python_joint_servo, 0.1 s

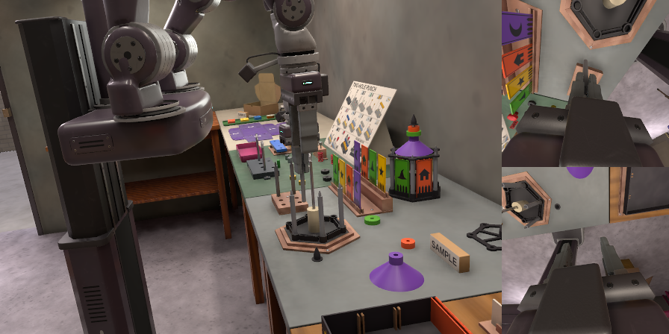R joints 8 0 36 117 0 27 -17, 334 -229 296, 0 0 -100, 14 -99 0, 52. L joints -9 34 36 105 -2 5 -63, 363 141 138, -1 0 -100, -96 -27 1, 10. Torso joints 854. Base. Camera 250 -988 475, -2 96 -27, 99 -1 -11
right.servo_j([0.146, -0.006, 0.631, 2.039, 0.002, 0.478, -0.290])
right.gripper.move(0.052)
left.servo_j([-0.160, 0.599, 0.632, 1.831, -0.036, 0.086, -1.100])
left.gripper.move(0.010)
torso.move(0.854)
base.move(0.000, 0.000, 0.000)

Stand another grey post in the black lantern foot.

right.servo_j([0.148, 0.022, 0.598, 2.063, 0.006, 0.459, -0.297])
left.servo_j([-0.278, 0.656, 0.608, 1.675, 0.005, 0.203, -0.971])
left.gripper.move(0.000)
torso.move(0.857)
